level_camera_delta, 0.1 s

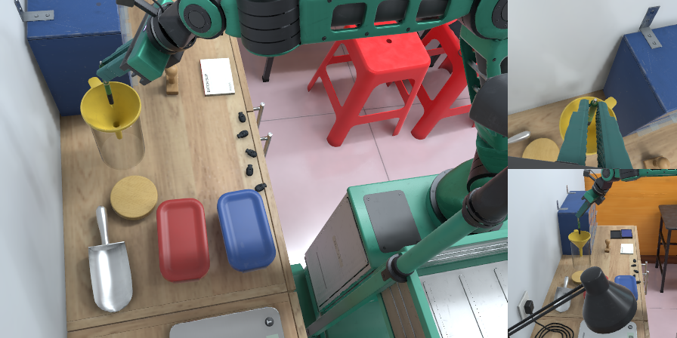R -173 687 525, -62 77 16, 24 0 97, 11. Camera 997, 10 89 45, 99 -12 0

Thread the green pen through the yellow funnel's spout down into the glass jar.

R500513500501499501489
